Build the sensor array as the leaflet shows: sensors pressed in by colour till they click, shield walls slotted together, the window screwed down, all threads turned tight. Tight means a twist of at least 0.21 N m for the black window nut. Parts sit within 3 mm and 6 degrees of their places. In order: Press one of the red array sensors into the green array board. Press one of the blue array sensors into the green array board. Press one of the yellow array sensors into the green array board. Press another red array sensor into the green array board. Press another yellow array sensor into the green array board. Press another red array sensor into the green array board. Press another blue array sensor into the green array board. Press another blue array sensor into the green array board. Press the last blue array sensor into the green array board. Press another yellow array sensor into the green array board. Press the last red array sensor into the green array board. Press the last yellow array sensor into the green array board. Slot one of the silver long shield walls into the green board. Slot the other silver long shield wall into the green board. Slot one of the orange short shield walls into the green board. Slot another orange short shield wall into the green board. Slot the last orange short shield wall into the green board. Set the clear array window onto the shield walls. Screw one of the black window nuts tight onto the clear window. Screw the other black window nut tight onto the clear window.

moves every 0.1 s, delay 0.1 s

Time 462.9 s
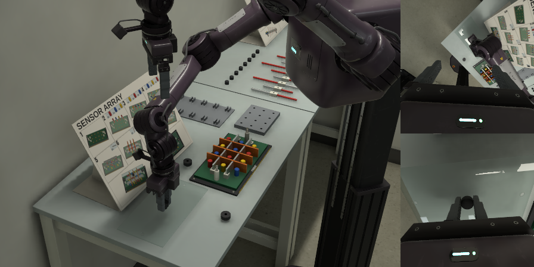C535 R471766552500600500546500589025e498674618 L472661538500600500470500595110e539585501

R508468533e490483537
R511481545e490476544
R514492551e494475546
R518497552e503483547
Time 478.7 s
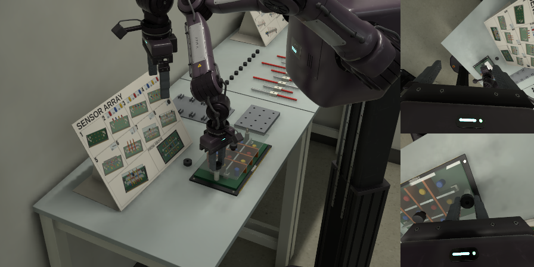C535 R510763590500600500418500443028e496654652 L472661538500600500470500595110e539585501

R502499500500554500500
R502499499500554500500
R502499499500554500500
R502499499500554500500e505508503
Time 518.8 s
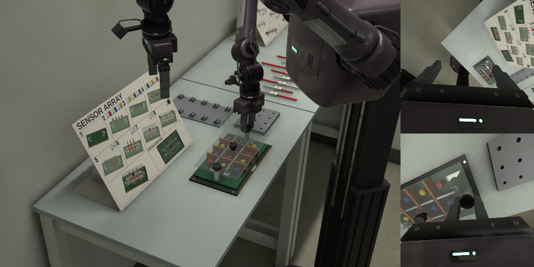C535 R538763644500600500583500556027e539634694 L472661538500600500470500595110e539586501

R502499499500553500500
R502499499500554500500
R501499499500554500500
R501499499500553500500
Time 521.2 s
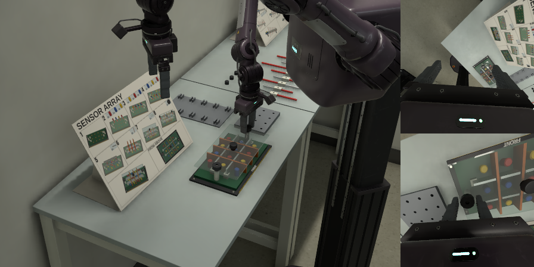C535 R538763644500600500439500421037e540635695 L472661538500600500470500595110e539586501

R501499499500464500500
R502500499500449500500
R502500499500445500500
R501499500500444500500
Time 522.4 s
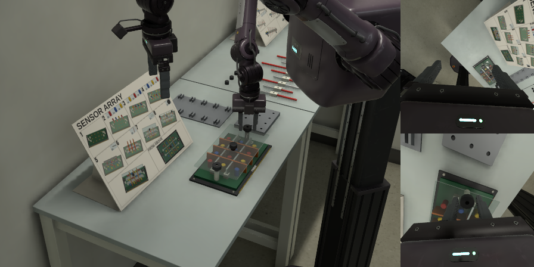C535 R538763644500600500599500516037e539635694 L472661538500600500470500595110e539586501

R501500500500444500500
R501500499500444500500
R501499499500444500500
R501499499500444500500
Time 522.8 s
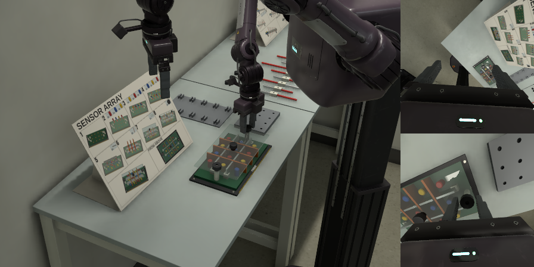C535 R538763643500600500552500585037e539635694 L472661538500600500470500595110e539586501

R502499500500444500500
R502500500500444500500
R501500500500444500500
R501499500500443500500
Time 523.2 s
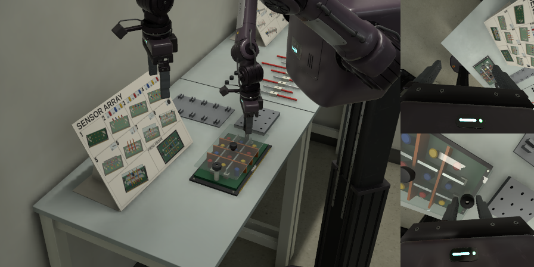C535 R538763644500600500470500595037e539635694 L472661538500600500470500595110e539586501

R501499499500444500500
R501499499500457501500
R502500499500479500500
hold
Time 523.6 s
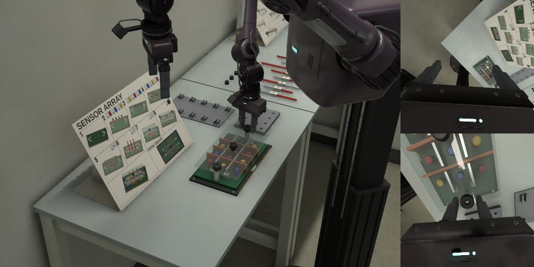C535 R538763644500600501420500561037e539635694 L472661538500600500470500595110e539586501

hold
R501499500
R501499500500500501483
hold
hold
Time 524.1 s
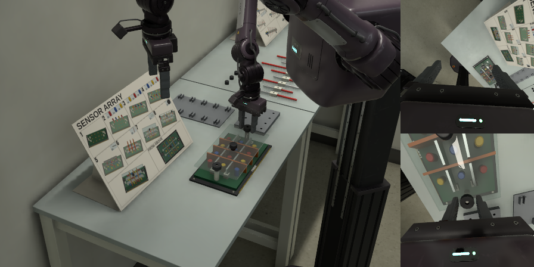C535 R538763644499600500420499560037e539635694 L472661538500600500470500595110e539586501

hold
hold
hold
R501499499500513500500
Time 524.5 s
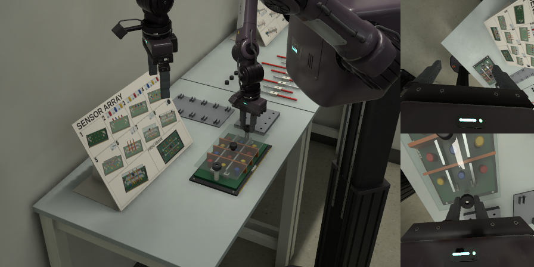C535 R538763644499600500420499560027e539634694 L472661538500600500470500595110e539586501

R501499499500536500500
R501499499500551500504
R501499499500556500500
R501499499500556500500
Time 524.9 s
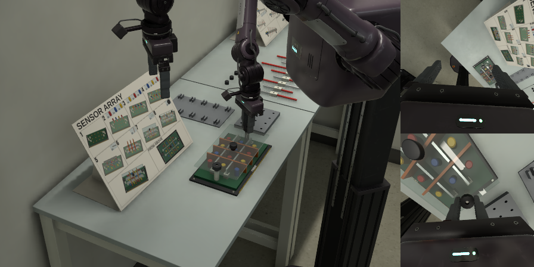C535 R538763644500600501476499597027e539635694 L472661538500600500470500595110e539586501

R501499499499556500500
R501499499499556500500
R501500499500556500500
R501500499500557500500
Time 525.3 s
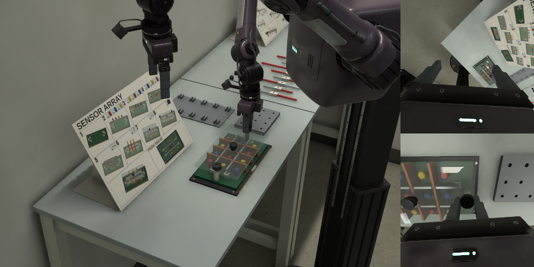C535 R538763644500600500557499582027e539635694 L472661538500600500470500595110e539586501

R501500499500557500500
R501500499500556500500
R501500499500556500500
R501500499500556500500
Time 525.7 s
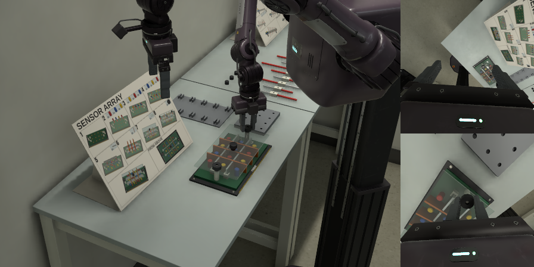C535 R538763644501600500599499510027e539635694 L472661538500600500470500595110e539586501

R501500499500556500500
R501500499500556500500
R501500499500557500500
R501500499500557500500
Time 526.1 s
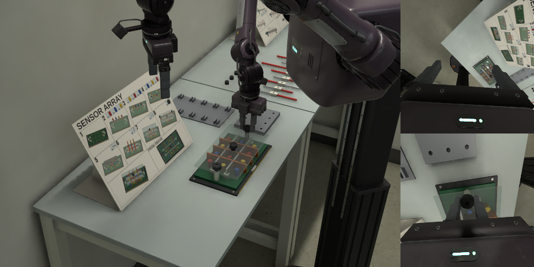C535 R538763644501600500573499431027e539634694 L472661538500600500470500595110e539586501

R501500499500556500500
R501500499500556500500
R501500499500556500500
R501500499500556500500
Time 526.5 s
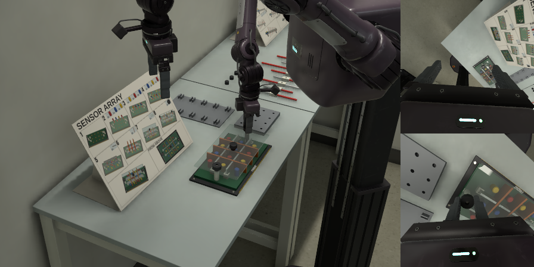C535 R538763644500600500496500400027e539634694 L472661538500600500470500595110e539586501

R501500499500556500500
R501500499500544500500
R501500499500521500500
hold
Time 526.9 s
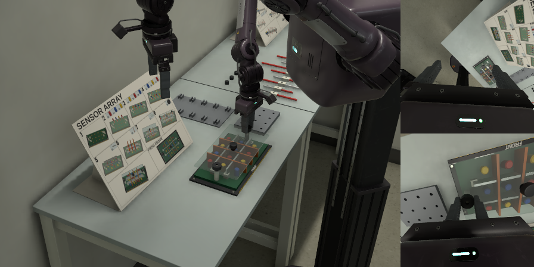C535 R538763644500600500439500421027e539634694 L472661538500600500470500595110e539586501

hold
R501500499500500500510
hold
hold
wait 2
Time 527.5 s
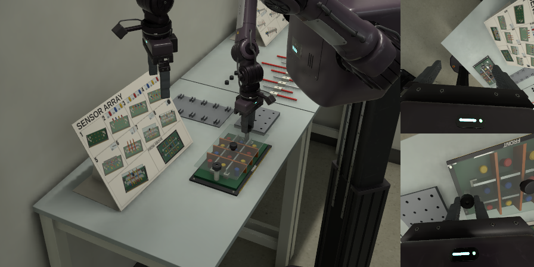C535 R538763643500600500439500421037e538635694 L472661538500600500470500595110e539586501

R502499500
R502499500500496500500
R502499500500476500500
R501499500500454501500
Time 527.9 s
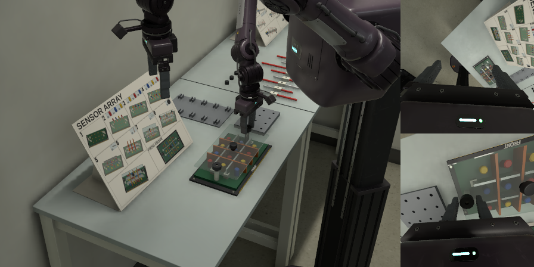C535 R538763643500600500452500412037e538634694 L472661538500600500470500595110e539586501

R501499500500445501500
R502500500500443500500
R502500499501443500500
R501499499501442500500
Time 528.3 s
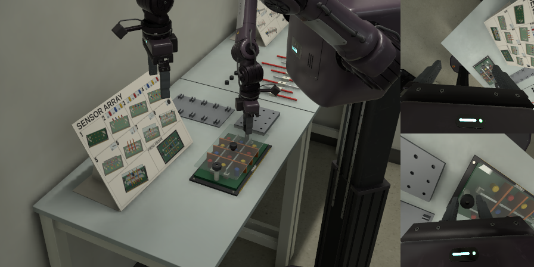C535 R538763644500600500535500406037e538635694 L472661538500600500470500595110e539586501

R501499499500442500500
R502500500500443500500
R502500500500443500500
R501499499500443500500
